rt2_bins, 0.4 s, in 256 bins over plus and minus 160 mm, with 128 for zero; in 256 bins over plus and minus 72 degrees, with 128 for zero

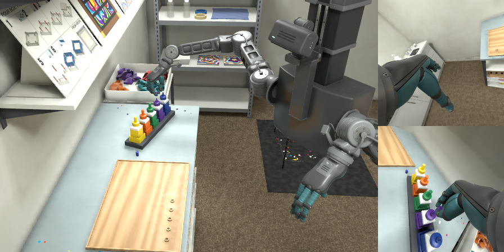R 270 -767 186, 0 0 -100, 99 -13 0, 5, tips 15 35 124, 23 56 126, 6 55 125, -10 42 56. L 451 339 378, 1 0 -100, -100 0 -1, 96, tips 15 12 123, 21 -106 124, 4 -106 125, -13 -107 122. Base. Camera 1149 761 1103, -49 -69 -54, -81 58 0

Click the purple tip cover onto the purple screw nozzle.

0 127 127 126 128 128 128 255 128 128 128 128 128 128 128 128 128 128 128 128 128 128 128 128 128 128 0 128 128 128 128 128 128 128 128 128 128 128 128 128 128 128
